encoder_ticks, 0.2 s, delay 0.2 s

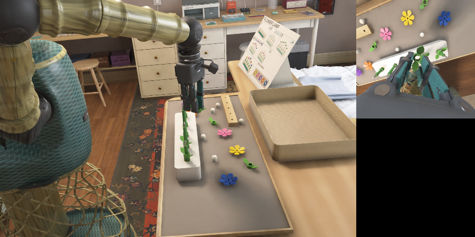R joints 152 36 37 116 132 69 83, 622 -189 205, 1 0 -100, -57 -82 0, 20. Torso joints 507. Base. Camera 615 -1110 673, -4 87 -49, 100 0 -9
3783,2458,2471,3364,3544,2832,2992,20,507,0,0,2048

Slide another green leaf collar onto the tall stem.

3804,2430,2512,3393,3588,2833,3194,0,505,0,0,2048
